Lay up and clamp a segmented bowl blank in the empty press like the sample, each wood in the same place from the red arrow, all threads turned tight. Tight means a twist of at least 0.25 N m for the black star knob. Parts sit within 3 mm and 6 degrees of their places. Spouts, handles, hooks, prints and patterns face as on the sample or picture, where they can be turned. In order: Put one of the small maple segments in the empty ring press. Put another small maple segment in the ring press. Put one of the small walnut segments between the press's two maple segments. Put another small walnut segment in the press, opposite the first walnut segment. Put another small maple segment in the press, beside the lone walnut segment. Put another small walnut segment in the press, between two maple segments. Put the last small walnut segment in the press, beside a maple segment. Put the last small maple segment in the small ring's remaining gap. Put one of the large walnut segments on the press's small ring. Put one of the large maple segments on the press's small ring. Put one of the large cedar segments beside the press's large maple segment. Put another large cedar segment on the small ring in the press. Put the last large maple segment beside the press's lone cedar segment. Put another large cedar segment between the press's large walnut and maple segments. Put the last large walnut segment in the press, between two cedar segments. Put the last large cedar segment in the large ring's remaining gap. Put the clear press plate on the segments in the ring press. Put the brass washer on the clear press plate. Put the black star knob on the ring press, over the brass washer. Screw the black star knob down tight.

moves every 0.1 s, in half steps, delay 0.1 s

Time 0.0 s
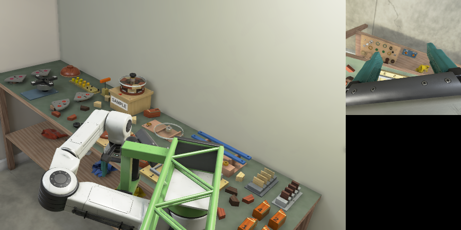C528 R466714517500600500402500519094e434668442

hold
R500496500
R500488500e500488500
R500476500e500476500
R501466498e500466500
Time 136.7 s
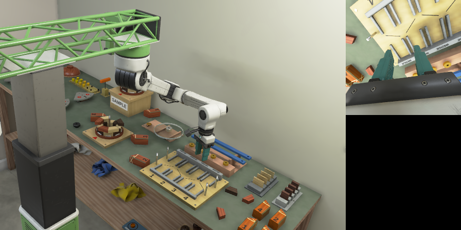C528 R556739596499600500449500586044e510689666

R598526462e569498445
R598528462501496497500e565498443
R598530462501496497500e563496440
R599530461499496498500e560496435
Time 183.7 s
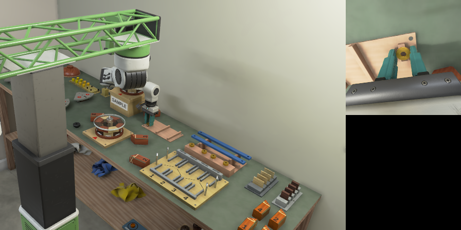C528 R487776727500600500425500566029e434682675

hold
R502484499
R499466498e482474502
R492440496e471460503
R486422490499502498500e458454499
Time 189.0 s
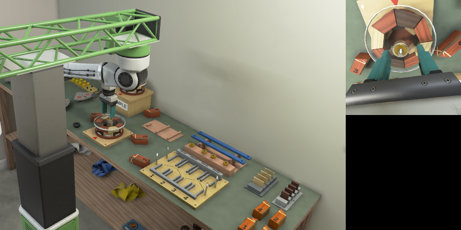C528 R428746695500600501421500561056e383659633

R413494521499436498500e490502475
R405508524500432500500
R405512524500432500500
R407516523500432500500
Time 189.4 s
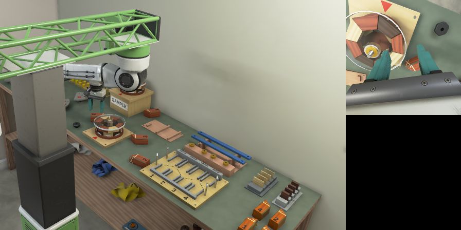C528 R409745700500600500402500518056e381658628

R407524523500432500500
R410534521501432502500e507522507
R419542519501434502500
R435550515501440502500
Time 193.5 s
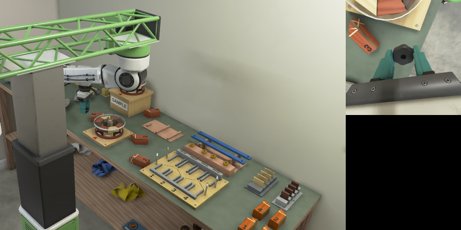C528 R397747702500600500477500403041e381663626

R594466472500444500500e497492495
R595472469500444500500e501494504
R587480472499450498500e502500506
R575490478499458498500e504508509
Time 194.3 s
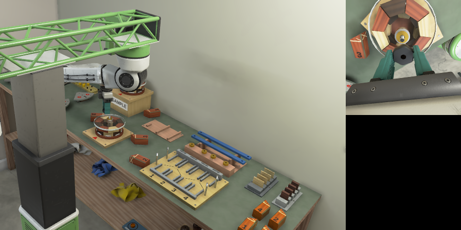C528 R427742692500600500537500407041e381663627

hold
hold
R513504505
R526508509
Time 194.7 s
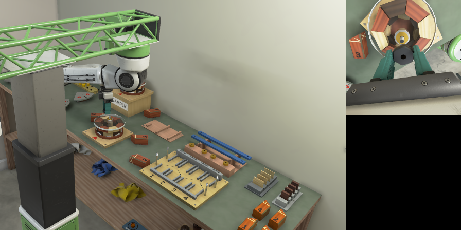C528 R427742693500600500538500407041e381663627

R523514509501500502500
R511514505
R503514501
R500512500
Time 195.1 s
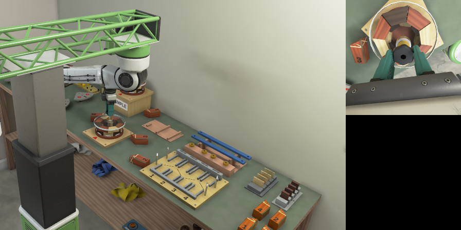C528 R431745694500600500538500407041e383665630

R500512500
R500512500
R502514499
R502512499
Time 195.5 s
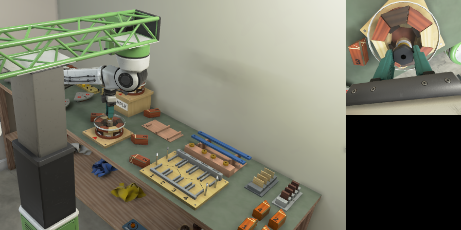C528 R431748694500600500538500407041e384667630

R500506500
hold
hold
R502504499500544500500e499486506
R502504499500590500500
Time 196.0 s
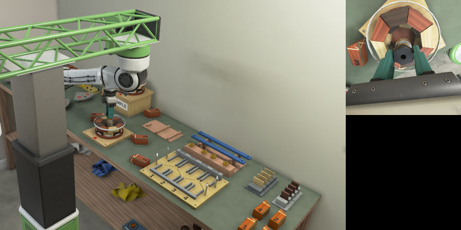C528 R431749694500600500538500407041e384668630

R502504499500610500500e498474511
R500504500500610500500
R500504500499610498500e499474513
R500504500500612500500
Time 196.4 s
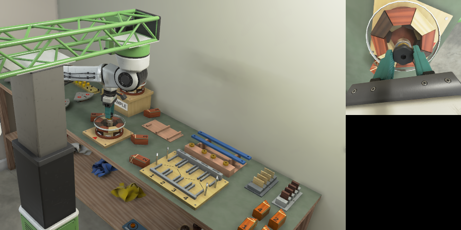C528 R431749694500600500468500405041e383663632

R502504499500612500500
R502502499500612500500e503478515
R502502499500612500500
R500502500498610501500
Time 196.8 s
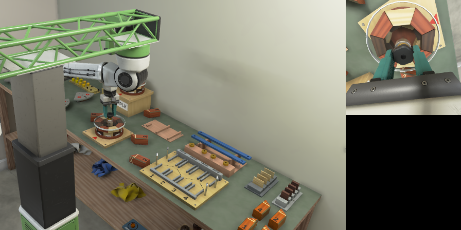C528 R431749694500600501410500457041e383658635

R500502500498610501500e503482512
R500502500500612500500
R500502500500612500500e503480512
R500502500498610501500
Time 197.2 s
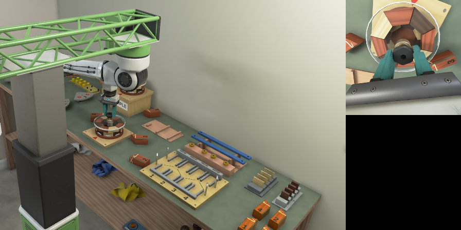C528 R431749694500600500407500536041e384654637

R500502500498610501500
R500502500500610500500e504488509
R500502500500610500500
R500502500501610502500
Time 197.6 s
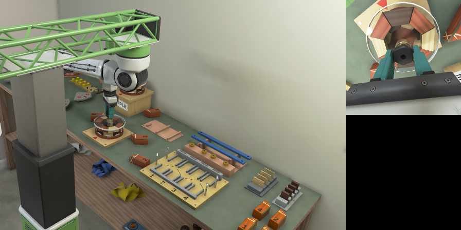C528 R431749694500600500461500592041e384651639

R500502500501610502500e505486511
R500502500500610500500
R500502500500610500500
R500502500501610502500e502488506
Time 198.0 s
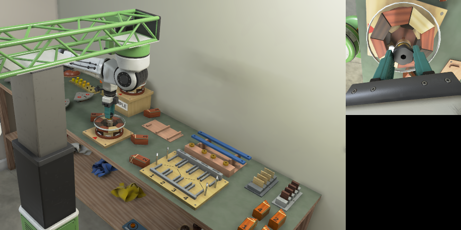C528 R431749694500600500540500592041e385648640

R500502500500610500500
R500502500500610500500
R500502500501610502500e505490507
R500500500500604500500
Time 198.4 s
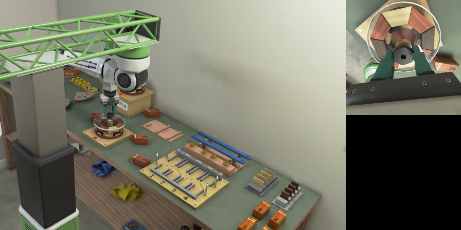C528 R431749694500600500594500535041e385646641

R500500500500566500500
hold
R500500500500504500500
hold
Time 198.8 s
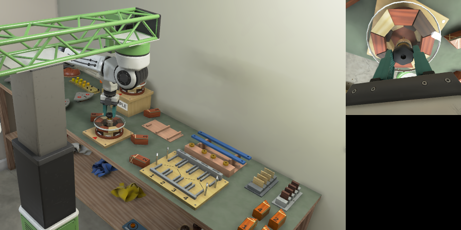C528 R431749694500600500599500487041e386645642

hold
R500500500500500500510
hold
hold
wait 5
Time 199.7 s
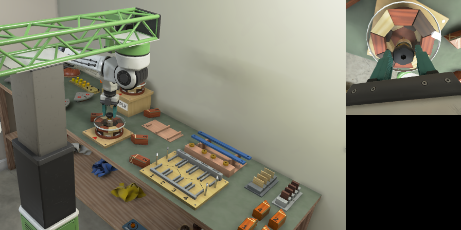C528 R431749694500600500599500486051e386645642

R500500500500476500500
R500500500500432500500
R500500500500402500500e498508494
R502500499500392500500
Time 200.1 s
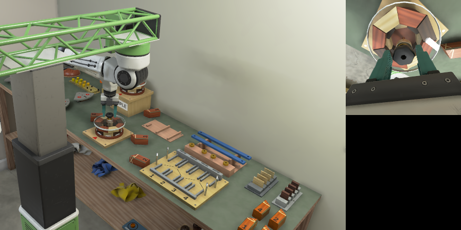C528 R431749694500600500598500518051e386646641

R502500499501390502500
R500500500501390502500e497508495
R500498500500390500500
R500498500500390500500
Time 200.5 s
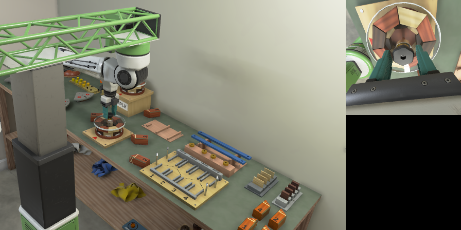C528 R431749694500600500555500583051e385648640

R500498500500390500500e497510492
R502502499500392500500
R500500500500392500500
R500500500500390500500e497518488
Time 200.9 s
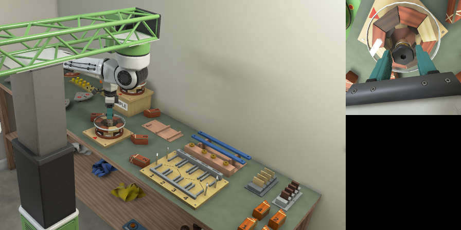C528 R431749694500600500479500598051e385651639

R500500500500390500500
R499500498500390500500e497512492
R500500500500390500500
R500498500500390500500
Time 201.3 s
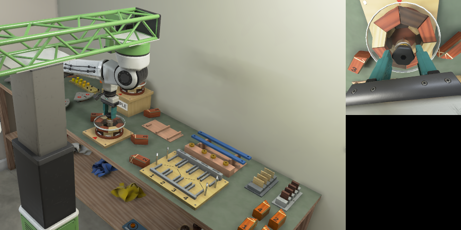C528 R431749694500600500415500552051e384655636

R500498500500390500500
R502500499500390500500e500520490
R500500500500392500500
R500500500500392500500
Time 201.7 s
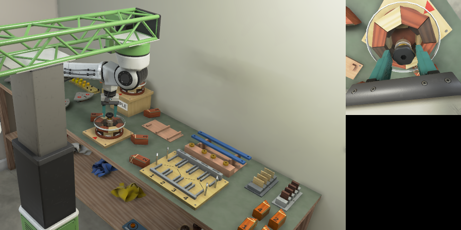C528 R431749694500600500403500474051e384659634

R500500500500390500500e501526487
R502500499500390500500
R500500500501390502500e502524489
R500500500500390500500
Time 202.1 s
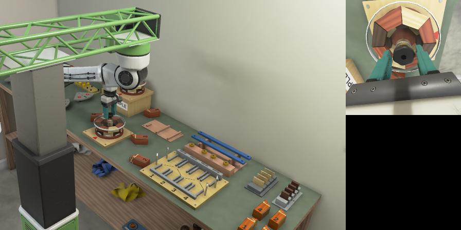C528 R431749694500600500452500413051e384665631

R500498500500390500500e504528488
R500500500500390500500
R501500497500416500500
R499500498500458500500
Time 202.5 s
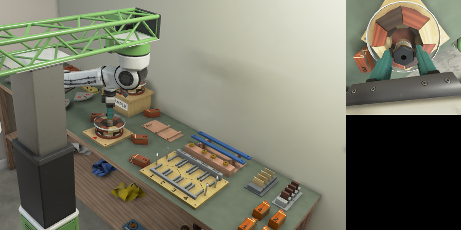C528 R431749694500600500528500404051e385671629

hold
hold
R502498499500500500481
Re498490504
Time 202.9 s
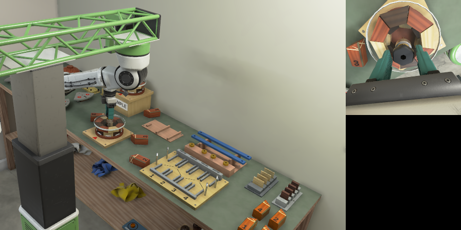C528 R431749694500600500538500407051e385673627

R500500500
hold
hold
hold
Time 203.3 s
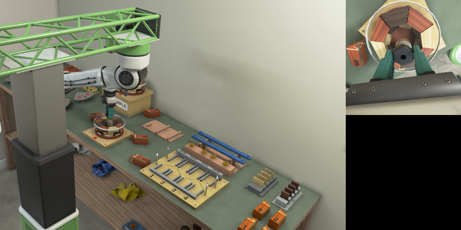C528 R431749694500600500538500408041e385672628

hold
hold
R502500499500524500500
R502500499500568500500
R502500499500598500500
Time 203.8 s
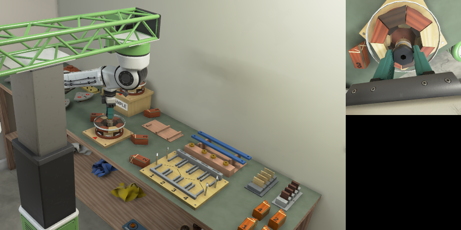C528 R431749694500600500526500403041e385672628

R502500499500608500500e495468513
R502500499500610500500
R502500499500612500500e497466517
R502500499500612500500
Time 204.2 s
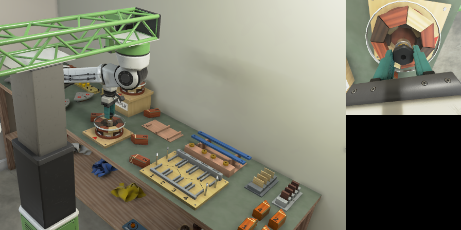C528 R431749694500600500450500413041e384666631

R502500499500610500500
R502500499500610500500e500474514
R502500499500610500500
R502500499500610500500
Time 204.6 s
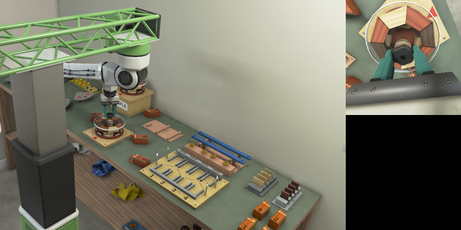C528 R431749694500600500403500477041e384660634

R502500499500610500500e502476513
R500500500500610500500
R500500500500610500500
R500500500500610500500
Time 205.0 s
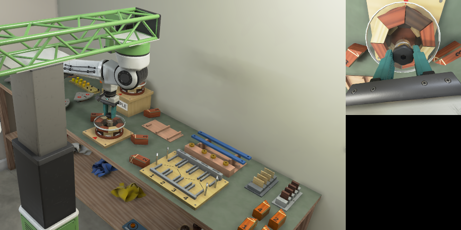C528 R431749694500600500416500554041e384656636

R500500500500610500500e503480512
R500500500500610500500
R500500500500610500500
R500500500500610500500e502480511
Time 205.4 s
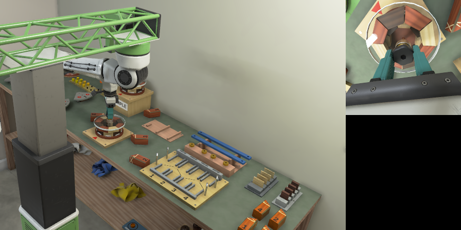C528 R431749694500600500481500598041e384652638

R500500500500610500500
R500500500501610502500
R500500500500610500500
R500500500500610500500e504486509
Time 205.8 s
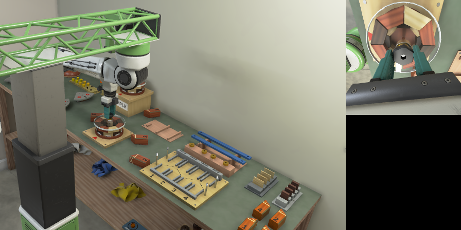C528 R431749694500600500558500582041e385649640

R500500500500610500500
R500500500500610500500
R500500500500610500500e505490507
R500500500500586500500
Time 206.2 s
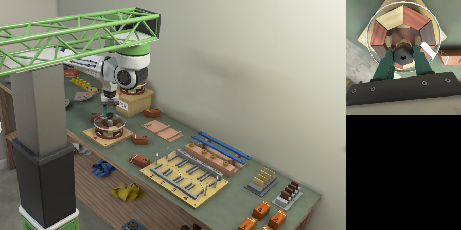C528 R431749694500600500599500515041e385647641

R500500500500542500500
hold
hold
R500494500500500500510
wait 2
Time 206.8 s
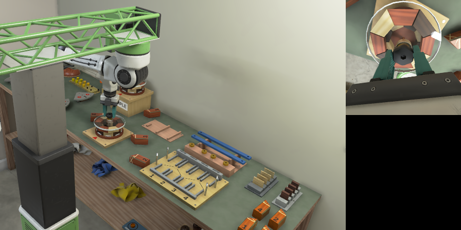C528 R431749694500600500599500487041e386645642

hold
hold
hold
R500500500500494500500
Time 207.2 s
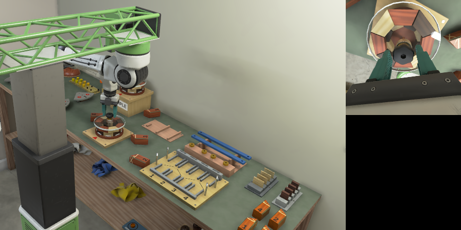C528 R431749694500600500599500487051e386645642

R500500500500456500500
R500500500500414500500
R500500500500394500500e497506495
R500500500501392502500
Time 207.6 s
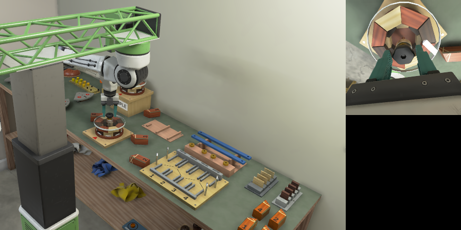C528 R431749694500600500596500528051e385646641

R502498499500390500500
R502498499500390500500
R499500498500390500500e500512493
R498500501500390500500
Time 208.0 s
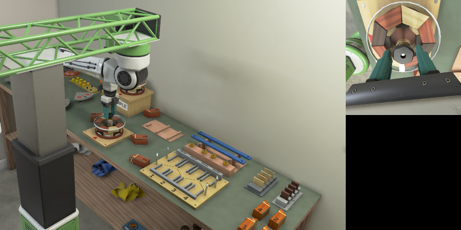C528 R431749694500600500547500588051e385649640

R500500500500390500500
R500502500500390500500e498514494
R502498499500390500500
R500498500500392500500
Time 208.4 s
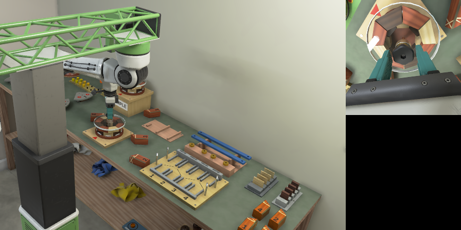C528 R431749694500600500478500598051e384652638

R500500500500392500500
R500500500500390500500e500518490
R502500499500390500500
R500500500500390500500
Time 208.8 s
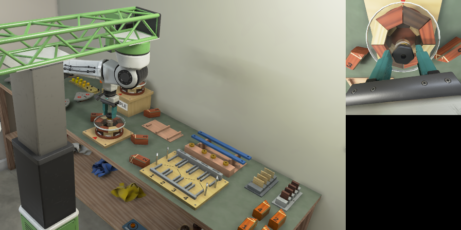C528 R431749694500600500410500543051e384656636

R500500500500390500500e500522490
R499498498500390500500
R502498499500390500500
R500500500500390500500e502524489
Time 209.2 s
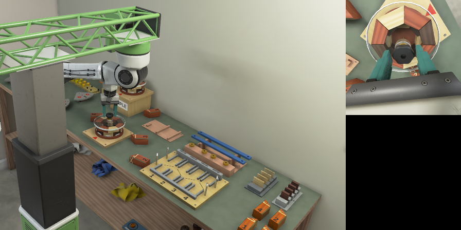C528 R431749694500600500406500465051e384660633

R500500500500392500500
R500500500500392500500
R502500499500390500500e504528488
R500500500500390500500
